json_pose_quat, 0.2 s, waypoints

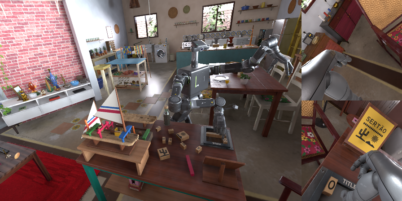R 510 -309 1022, 13 0 -99, 58 -81 8, 33, tips 15 14 125, 15 79 125, 6 44 71, -10 40 61, -21 39 57. L 568 208 1343, 0 0 -100, -100 0 0, 96, tips 15 12 123, 21 -106 124, 4 -106 125, -13 -107 122, -28 -104 102. Base. Camera 891 -1081 1710, -76 47 -45, 56 82 -10
{"right": {"position": [0.510, -0.309, 1.022], "rotation": [0.021, 0.949, 0.309, 0.063], "gripper": 0.033, "thumb": [0.015, 0.014, 0.125], "index": [0.015, 0.079, 0.125], "middle": [0.006, 0.044, 0.071], "ring": [-0.010, 0.040, 0.061], "little": [-0.021, 0.039, 0.057]}, "left": {"position": [0.568, 0.208, 1.343], "rotation": [0.001, 0.707, -0.707, 0.000], "gripper": 0.096, "thumb": [0.015, 0.012, 0.123], "index": [0.021, -0.106, 0.124], "middle": [0.004, -0.106, 0.125], "ring": [-0.013, -0.107, 0.122], "little": [-0.028, -0.104, 0.102]}, "base": [0.000, 0.000, 0.000]}

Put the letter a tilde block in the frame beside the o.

{"right": {"position": [0.473, -0.363, 1.034], "rotation": [0.017, 0.897, 0.440, 0.032], "gripper": 0.034, "middle": [0.006, 0.044, 0.074], "ring": [-0.010, 0.041, 0.062], "little": [-0.021, 0.039, 0.059]}, "left": {"rotation": [0.000, 0.707, -0.707, 0.000]}, "base": [0.001, 0.000, 0.000]}
